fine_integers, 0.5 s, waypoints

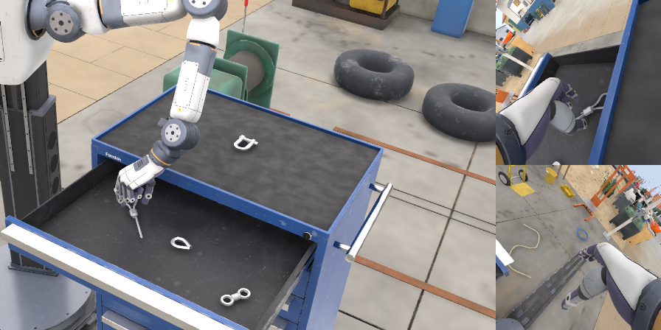R 449 37 1198, 0 0 -100, 100 0 0, 96, tips 15 -12 123, 21 106 124, 4 106 125, -13 107 122, -28 104 102. L 262 442 900, 0 0 -100, -42 91 0, 23, tips 15 -21 124, 15 -74 125, 6 -43 74, -9 -40 66, -21 -39 60. Base. Camera 1444 745 1835, -84 -2 -55, -10 99 12
44914,3735,119800,-22206,-22213,-5,9600,1493,-1202,12307,2112,10563,12425,394,10632,12533,-1255,10667,12163,-2815,10435,10223,26248,44187,89966,6708,-30679,6,2300,1505,-2050,12391,1520,-7381,12499,643,-4320,7384,-949,-3980,6595,-2122,-3917,5955,0,0,0

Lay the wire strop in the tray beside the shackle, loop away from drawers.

44941,3752,119799,-22206,-22217,1,9600,1492,-1200,12307,2113,10562,12425,393,10631,12533,-1256,10666,12164,-2816,10434,10224,26249,44228,86992,6705,-30692,-19,1707,1505,-2450,12391,1520,-6981,12499,637,-4372,7352,-963,-3988,6543,-2094,-3948,5932,7,-6,-2
